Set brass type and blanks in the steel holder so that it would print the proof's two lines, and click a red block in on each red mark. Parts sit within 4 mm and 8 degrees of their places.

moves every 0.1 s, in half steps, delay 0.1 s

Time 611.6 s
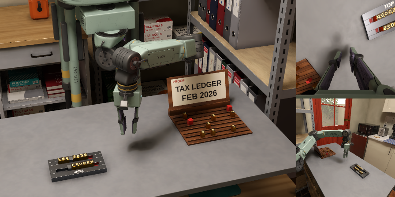C531 R487725582501600498400501506023e540684653

R584498551502432501500
R582498550502432501500
R582498550502432501500
R586500550502432501500
R585500552502432501500
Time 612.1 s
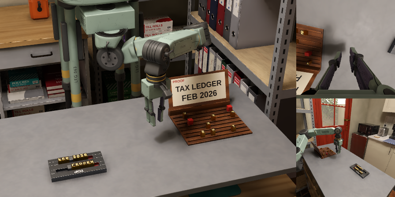C531 R507724594500600498413500451023e548682676

R585502552502432501500
R587504553500434500500
R589504554500434500500
R591506555502436501500e497500567
R592508556503436499500e496502562
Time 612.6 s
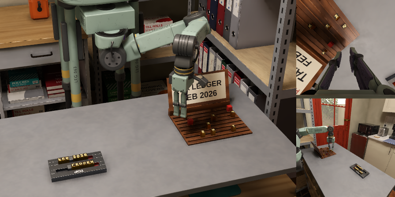C531 R533725610500600499464499407023e549680698

R590512552503442499500
R587514553501446498500
R580518549500452500500
R569524541500460500500
R546530528501472498500
